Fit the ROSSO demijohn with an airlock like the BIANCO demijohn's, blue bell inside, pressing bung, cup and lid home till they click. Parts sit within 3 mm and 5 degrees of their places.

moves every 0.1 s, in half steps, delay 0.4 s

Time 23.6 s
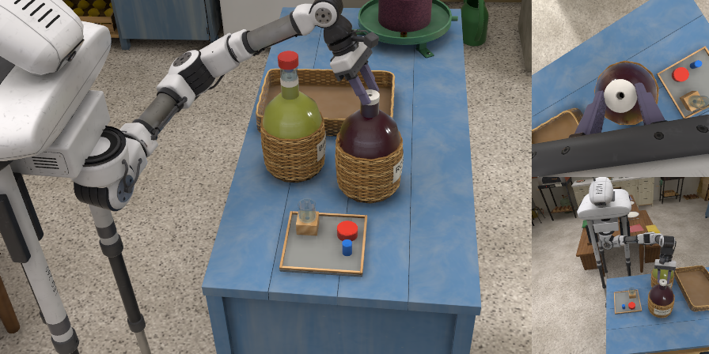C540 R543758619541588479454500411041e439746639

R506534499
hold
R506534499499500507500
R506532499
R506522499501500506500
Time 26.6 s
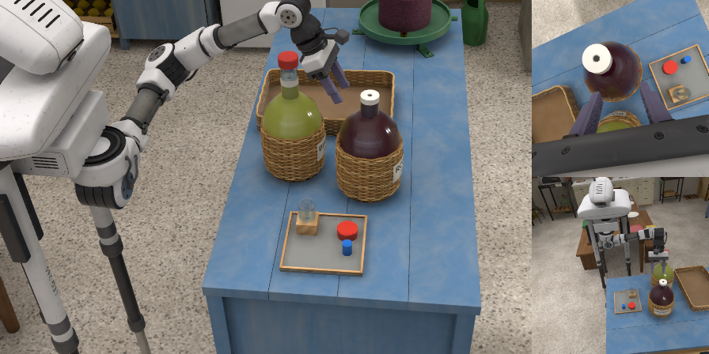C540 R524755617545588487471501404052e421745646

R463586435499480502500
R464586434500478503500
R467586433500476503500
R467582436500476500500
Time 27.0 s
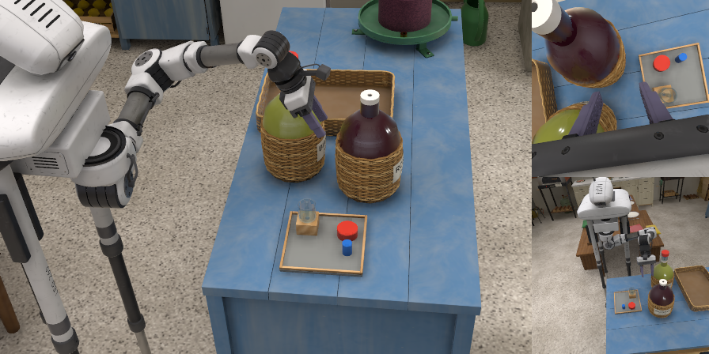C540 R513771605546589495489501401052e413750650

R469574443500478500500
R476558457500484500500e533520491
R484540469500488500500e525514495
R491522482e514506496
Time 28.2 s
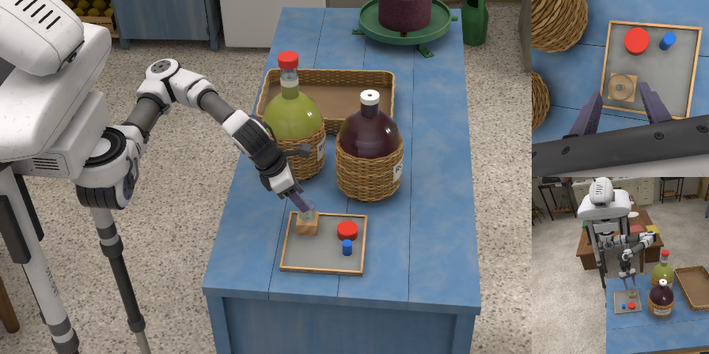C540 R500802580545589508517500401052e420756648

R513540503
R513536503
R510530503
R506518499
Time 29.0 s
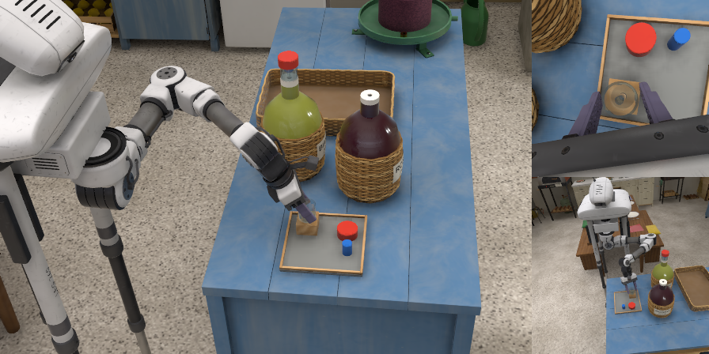C540 R503812581545589508517500401052e422761648

hold
hold
hold
R500500500500500500493
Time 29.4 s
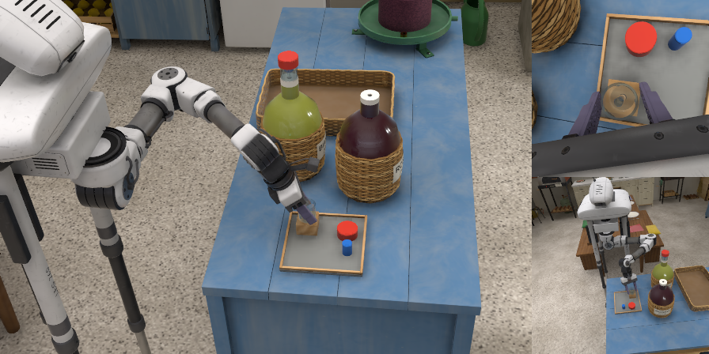C540 R504813581545589508517500401052e422762648

hold
R500500500500500500493
hold
R500500500500500500493
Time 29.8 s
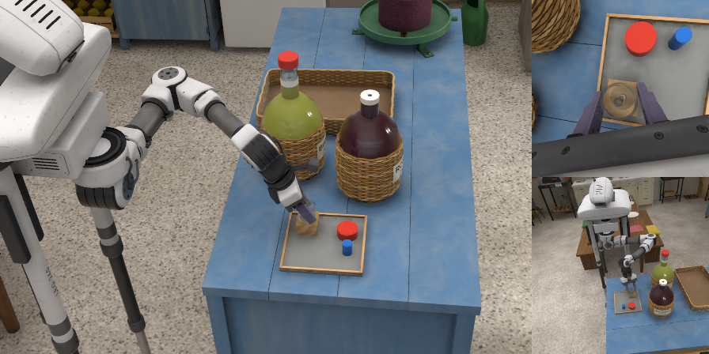C540 R504813581544589508517500401041e423761648

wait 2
R500480500
R500458500
R500438500
R503426503
R516414518498496499500
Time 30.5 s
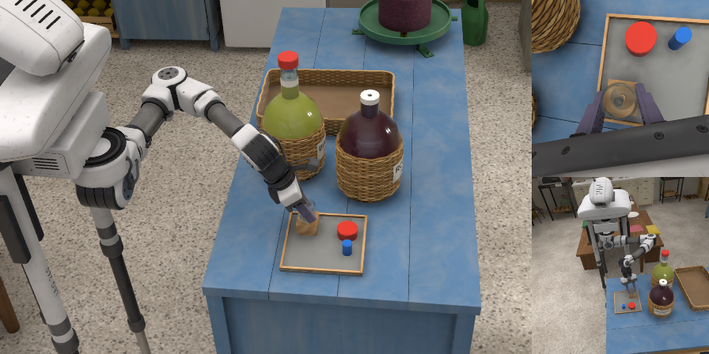C540 R504813581544589508517500401041e423761648

R530406536497494500500
R541404547499492502500
R544406550500492500500
R545408553501492498500
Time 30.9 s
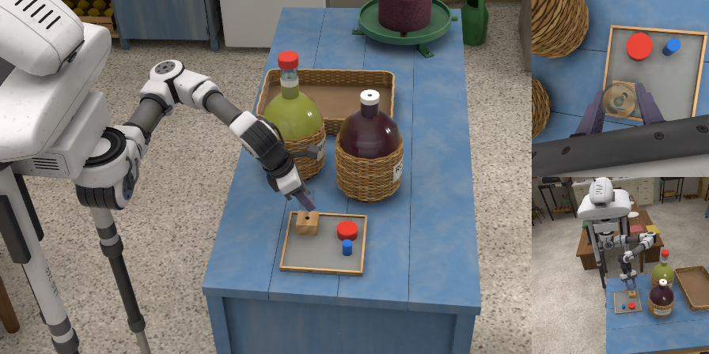C540 R504801581545589508517501401041e423756648

R546408554501492498500
R546408554500490500500
R546408551500490500500
R545408553501492498500
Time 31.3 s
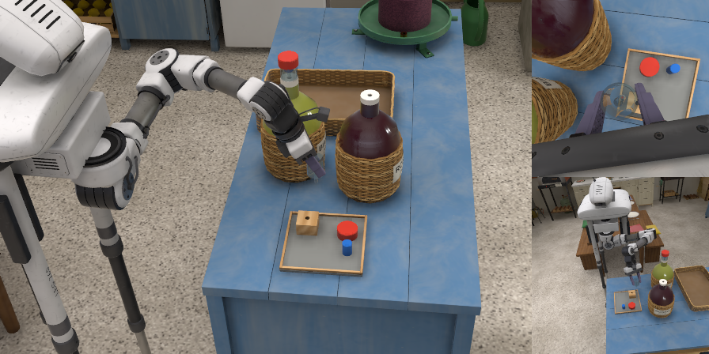C540 R511782590544589510522500403041e423747646

R545410553501492498500
R543414551500492500500
R540422546500492500500
R530440536501494498500
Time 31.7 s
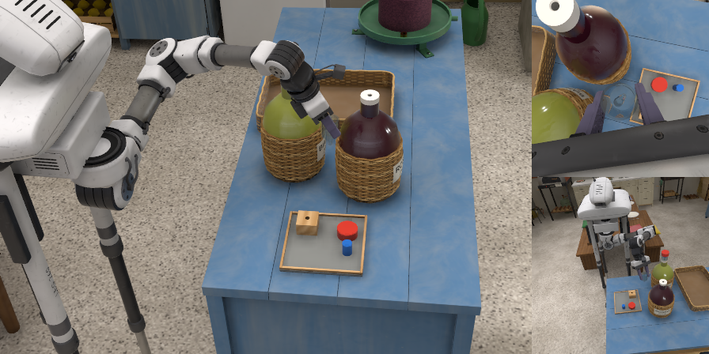C540 R521763602543590513529500404041e425738643

R522458524501496498500
R511478512
R505492504
hold
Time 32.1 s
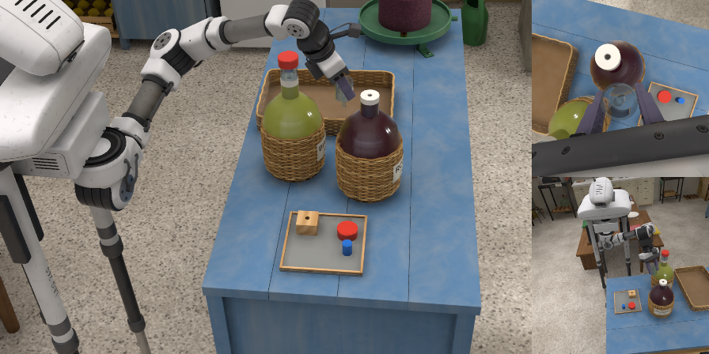C540 R530746612542590515534500406041e431730638

hold
R515504507
R533506514
R549508520
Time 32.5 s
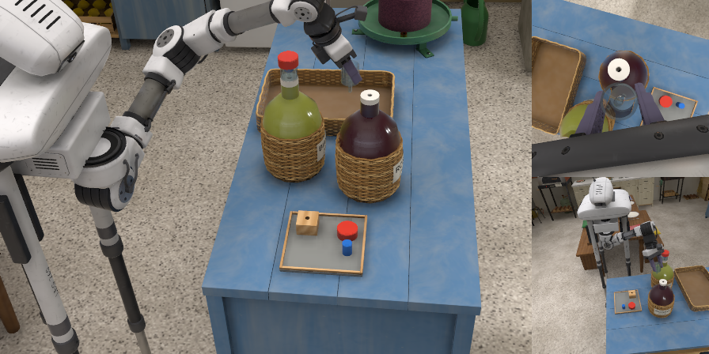C540 R532740615542589516536500407041e433727635

R553510521
R541514516
R526518509
R512522505
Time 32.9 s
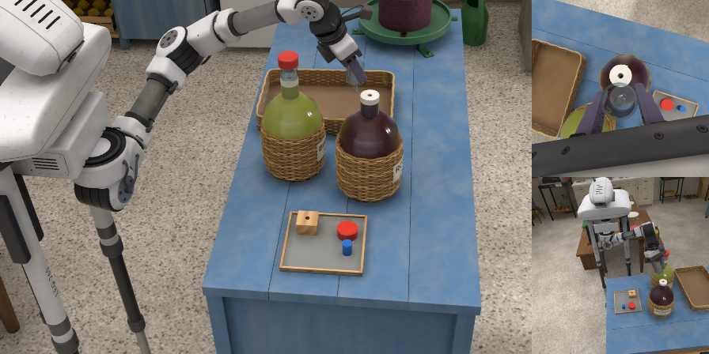C540 R537741617542590516536500407041e435727634

R503524503500498500500
R500528500
R500530500
R500534500
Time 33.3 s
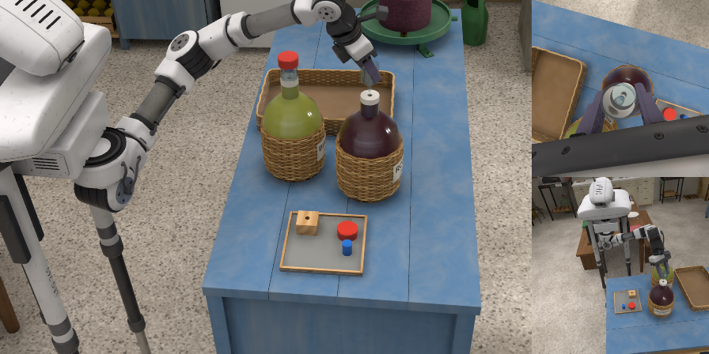C540 R544744620542589516536501407041e441729631

R499532502
R500520500
R500506500
hold
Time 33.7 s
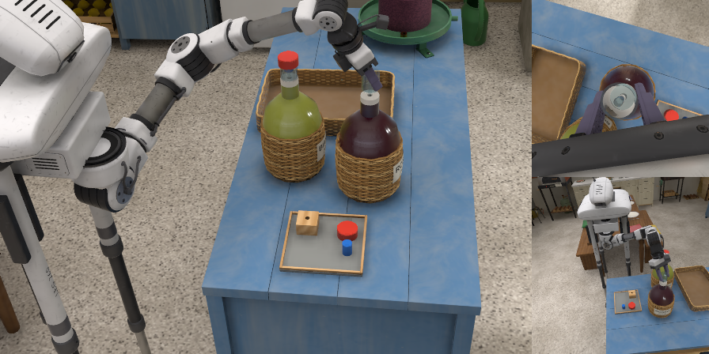C540 R544750620541589517536501407041e440731633

hold
R503514500499500502500
R504524501499500504500
R506536502498500506500
R506544502496500507500
R506546502
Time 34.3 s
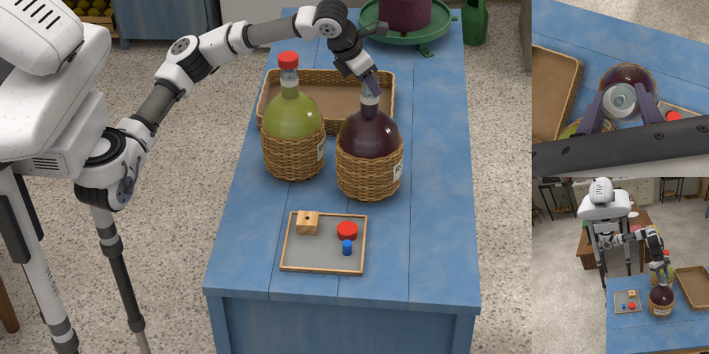C540 R544753620541589517536501407041e440733634

hold
hold
R507542504
R505532504498500506500
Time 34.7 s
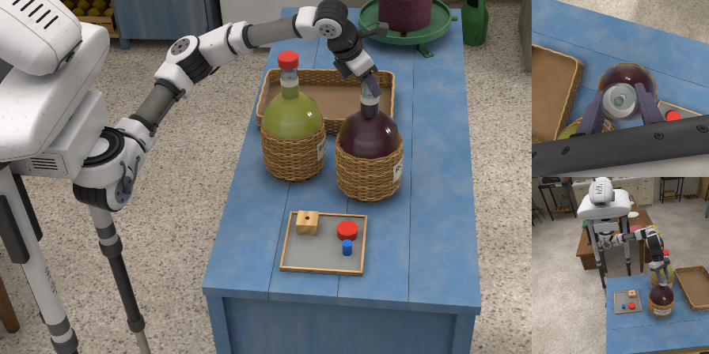C540 R544753620541590517536501407041e440734634

R503520503499500504500
R503510503500500503500
R502502501500500500500
R502498501
R500496500
R500494500
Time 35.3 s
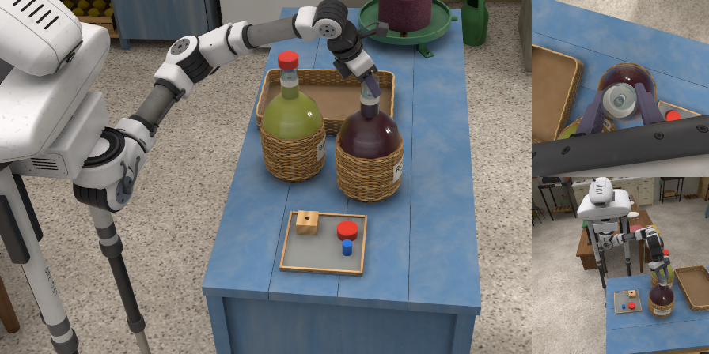C540 R544753620541590517536501407041e440733634

hold
hold
R500494500500500500517
hold
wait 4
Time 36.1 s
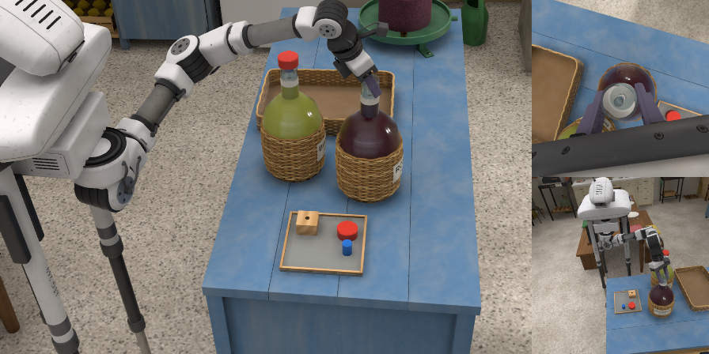C540 R544753620541590517536500407041e439733634

hold
hold
R496492499
R487474494
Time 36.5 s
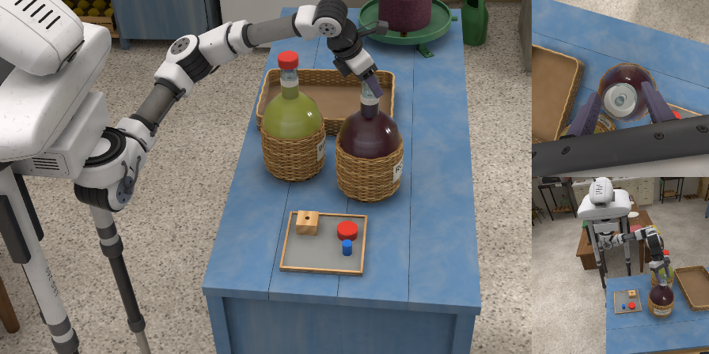C540 R544753620541589517536500407058e439733634

R476454488
R467440480
R464450459500502500492e488478498
R467478431501504498500
R474520413501506498500
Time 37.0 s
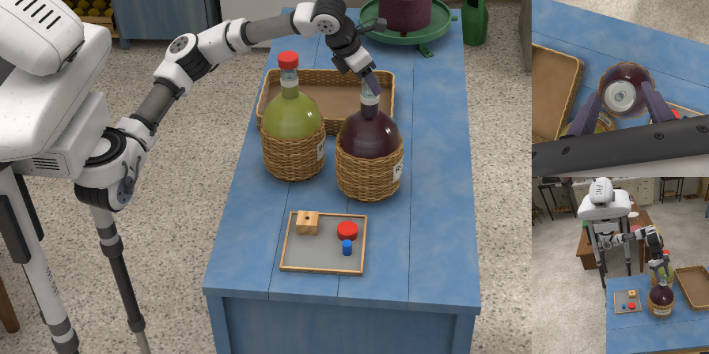C540 R543749619541589517536500407058e439732634

R478558411500506500500
R480580421500506500492
R484590429
R484594435498504499492
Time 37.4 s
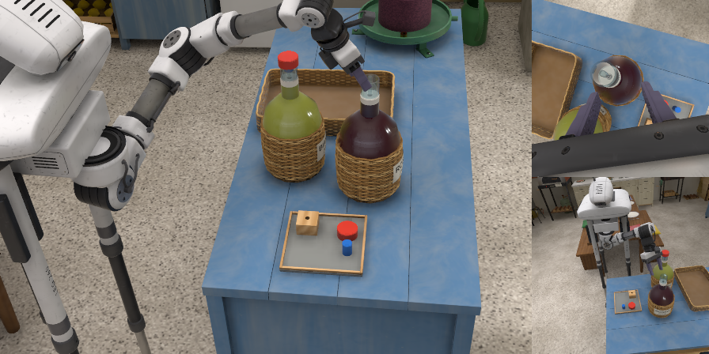C540 R536742609543589517535501406054e437727633

R486596436
R485598440500504500500
R485598440e522542502
R485598440500504500500
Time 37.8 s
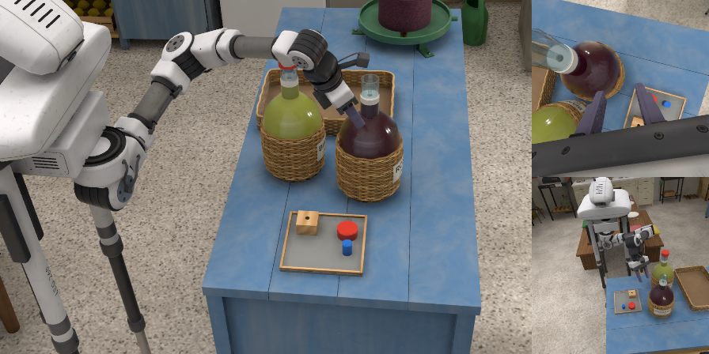C540 R532758593544589515531501405035e437731635

R486598442500504500500
R486598442500504500500
R486598442500504500500
R485596443500506497500
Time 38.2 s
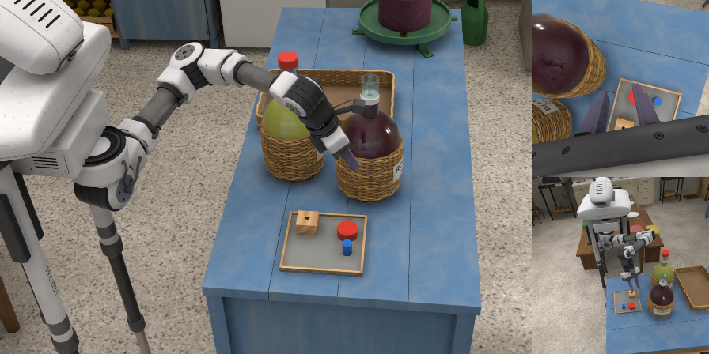C540 R529778580545588514529500404034e440739636

R487590447
R487574456500504500500
R493556465
R494534479
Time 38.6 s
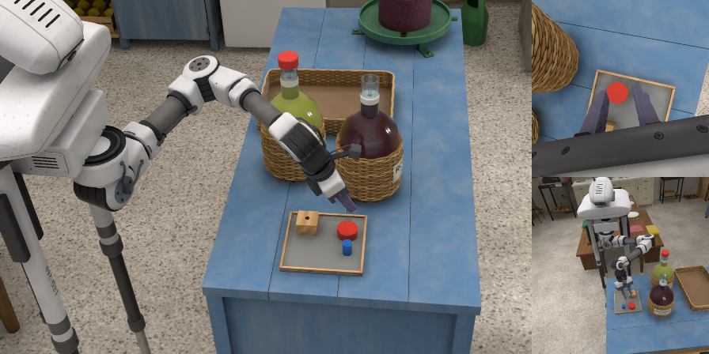C540 R526798568545588512526500403034e446747634

R498516490
hold
hold
hold
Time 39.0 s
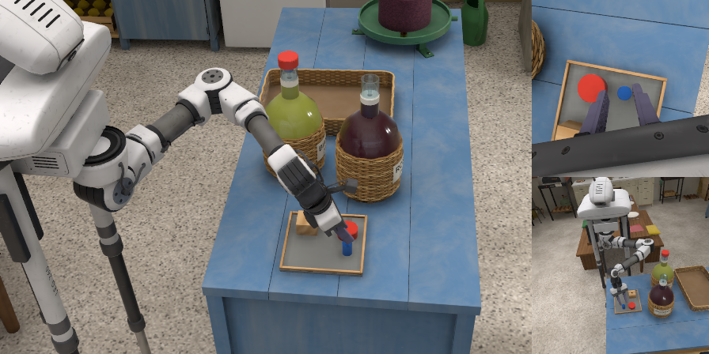C540 R523812559546588511523500403034e452754631

hold
R503508503
R506518502
R507522504
R506520502
R504512501
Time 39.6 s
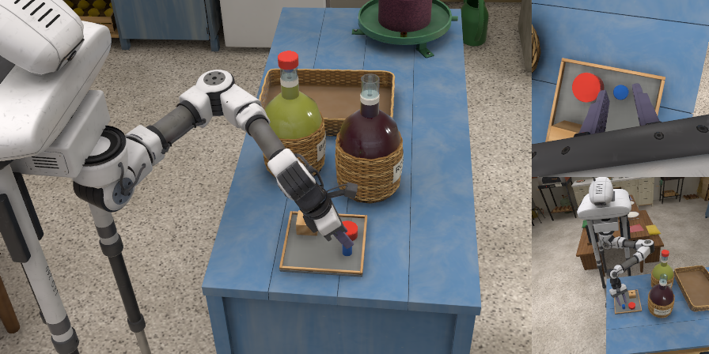C540 R523813558546588511523500403034e453755631

hold
hold
R499500502501500498497
R499500502501500498496
